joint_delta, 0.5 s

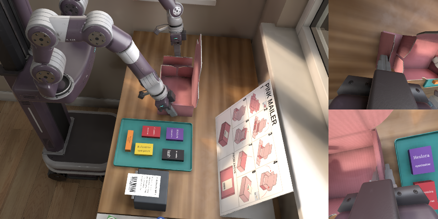R joints -6 11 67 74 77 -4 -71, 512 -159 763, 47 -1 -88, -2 -100 1, 13. L joints 1 35 20 89 26 31 -23, 520 146 813, 14 -22 -96, -2 -97 22, 0. Torso joints 608. Base. Camera 472 -904 1766, 0 60 -80, 100 5 4

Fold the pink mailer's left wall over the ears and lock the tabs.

R496496521481498497504492 L489561505488388426593500 B500500500
